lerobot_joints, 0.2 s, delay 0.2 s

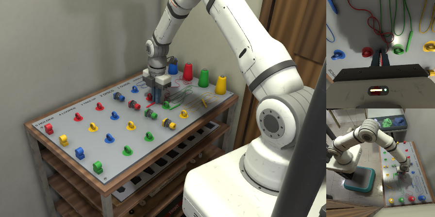R joints 2 51 93 0 36 73, 642 -20 14, 0 0 -100, -97 -26 0, 6. Torso joints 500. Base. Camera -237 520 649, 70 -46 -55, -53 -85 2
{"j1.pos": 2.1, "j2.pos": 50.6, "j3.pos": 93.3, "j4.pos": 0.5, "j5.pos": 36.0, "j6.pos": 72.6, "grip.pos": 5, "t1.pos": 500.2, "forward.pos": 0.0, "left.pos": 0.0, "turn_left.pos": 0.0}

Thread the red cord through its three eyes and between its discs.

{"j1.pos": 2.1, "j2.pos": 49.2, "j3.pos": 93.5, "j4.pos": 0.5, "j5.pos": 37.1, "j6.pos": 72.5, "grip.pos": 0, "t1.pos": 500.2, "forward.pos": 0.1, "left.pos": 0.0, "turn_left.pos": 0.0}
